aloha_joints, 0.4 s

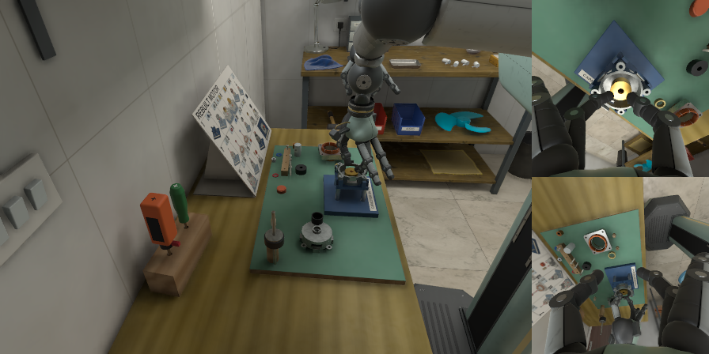R joints 126 57 -125 130 -66 15 -17, 419 -234 1080, 1 18 -98, -100 5 0, 48, tips 0 -34 145, 23 100 132, 0 32 146, -23 100 132. L joints 100 10 -112 107 -68 3 -39, 432 2 968, 0 0 -100, 70 -71 0, 18, tips 0 18 145, 23 -102 130, 0 -17 146, -23 -102 129. Torso joints 823. Base. Camera 489 771 1459, 19 -79 -58, -98 -20 -4
[1.741, 0.169, -1.960, 1.872, -1.179, 0.049, -0.682, 0.14, 0.000, 0.018, 0.145, 0.023, -0.102, 0.130, 0.000, -0.017, 0.146, -0.023, -0.102, 0.129, 2.207, 1.003, -2.182, 2.265, -1.144, 0.265, -0.296, 0.38, 0.000, -0.034, 0.145, 0.023, 0.100, 0.132, 0.000, 0.032, 0.146, -0.023, 0.100, 0.132, 0.823, 0.000, 0.000, 0.000]

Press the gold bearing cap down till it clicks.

[1.735, 0.166, -1.963, 1.867, -1.176, 0.043, -0.684, 0.04, 0.000, 0.010, 0.145, 0.023, -0.102, 0.130, 0.000, -0.011, 0.146, -0.023, -0.102, 0.130, 2.207, 1.003, -2.182, 2.265, -1.144, 0.265, -0.296, 0.38, 0.000, -0.034, 0.145, 0.023, 0.104, 0.128, 0.000, 0.032, 0.147, -0.023, 0.104, 0.128, 0.823, 0.000, 0.000, 0.000]
